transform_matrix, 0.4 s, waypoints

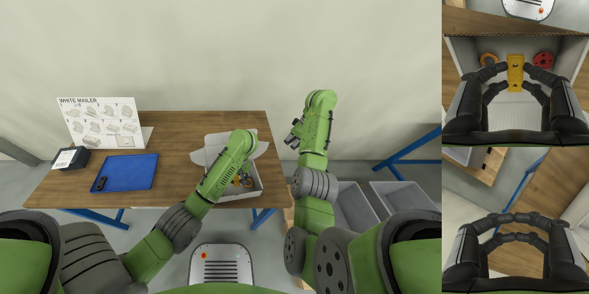R 562 -356 160, 1 0 -100, -55 83 0, 0, tips 18 -8 130, 18 5 130, -18 6 130, -18 -7 130. L 412 -69 111, -1 1 -100, -14 99 1, 21, tips 18 18 145, 18 -19 145, -18 -19 145, -18 19 145. Base. Head 0 52. Camera 109 -2 726, 61 0 -79, 0 -100 0
right matrix: -0.834 -0.552 0.007 0.562 -0.552 0.834 0.002 -0.356 -0.007 -0.002 -1.000 0.160; gripper: 0.000; thumb: 0.018 -0.008 0.130; index: 0.018 0.005 0.130; middle: -0.018 0.006 0.130; ring: -0.018 -0.007 0.130
left matrix: -0.991 -0.136 -0.006 0.412 -0.136 0.991 0.013 -0.069 0.004 0.013 -1.000 0.111; gripper: 0.021; thumb: 0.018 0.018 0.145; index: 0.018 -0.019 0.145; middle: -0.018 -0.019 0.145; ring: -0.018 0.019 0.145
base: 0.000 0.000 0.000
head: 0.000 0.907

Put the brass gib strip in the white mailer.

right matrix: -0.834 -0.552 0.006 0.561 -0.552 0.834 0.004 -0.356 -0.007 0.000 -1.000 0.160; thumb: 0.018 -0.007 0.129; index: 0.018 0.002 0.129; middle: -0.018 0.004 0.129; ring: -0.018 -0.004 0.129
left matrix: -0.985 -0.172 0.001 0.415 -0.172 0.985 -0.002 -0.083 -0.001 -0.002 -1.000 0.034; gripper: 0.006; thumb: 0.018 -0.008 0.132; index: 0.018 0.017 0.125; middle: -0.018 0.018 0.125; ring: -0.018 -0.018 0.125
